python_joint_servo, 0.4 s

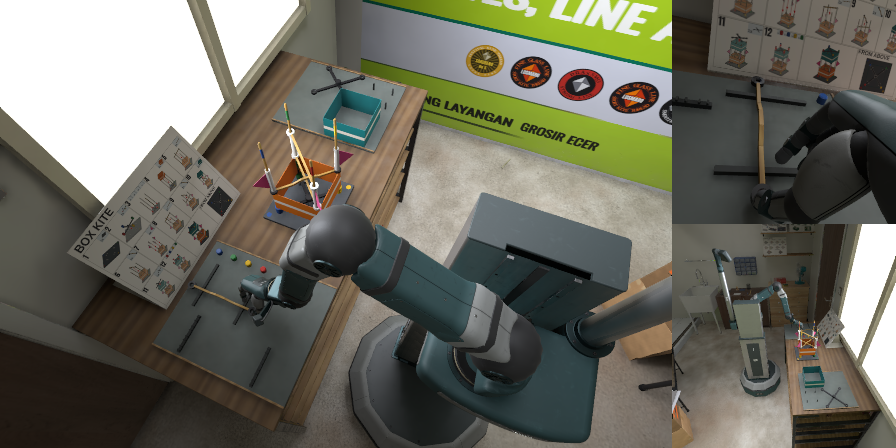R joints 89 51 117 -30 36, 106 -546 64, 36 -18 -91, -45 -89 0, 18, tips 15 24 124, 15 70 126, 6 43 74. Torso joints 698. Base. Camera 284 -181 1076, -43 -22 -88, -40 92 -3
arm.servo_j([1.545, 0.886, 2.035, -0.532, 0.634])
arm.gripper.move(0.018)
arm.move_thumb(0.015, 0.024, 0.124)
arm.move_index(0.015, 0.070, 0.126)
arm.move_middle(0.006, 0.043, 0.074)
torso.move(0.698)
base.move(0.000, 0.000, 0.000)

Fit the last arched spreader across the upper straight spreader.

arm.servo_j([1.546, 0.922, 2.021, -0.553, 0.634])
base.move(0.000, 0.000, 0.001)
